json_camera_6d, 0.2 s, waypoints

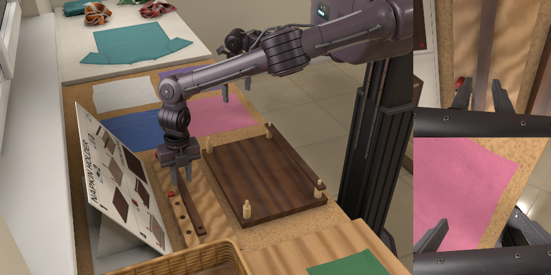R 114 -167 1517, 6 81 58, 72 -44 54, 110. L -71 117 1153, 5 81 58, 95 -23 23, 31. Base. Camera 814, -5 -81 -58
{"right": {"position": [0.114, -0.167, 1.517], "rotation": [-0.691, -0.389, 0.609, 0.721, -0.436, 0.539], "gripper": 0.110}, "left": {"position": [-0.071, 0.117, 1.153], "rotation": [-0.321, -0.537, 0.780, 0.946, -0.227, 0.233], "gripper": 0.031}, "base": [0.000, 0.000, 0.000]}

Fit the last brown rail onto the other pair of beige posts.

{"right": {"position": [0.113, -0.167, 1.517], "rotation": [-0.691, -0.389, 0.609, 0.720, -0.436, 0.539], "gripper": 0.110}, "left": {"position": [-0.070, 0.118, 1.152], "rotation": [-0.321, -0.537, 0.780, 0.946, -0.228, 0.233], "gripper": 0.031}, "base": [0.000, 0.000, 0.000]}
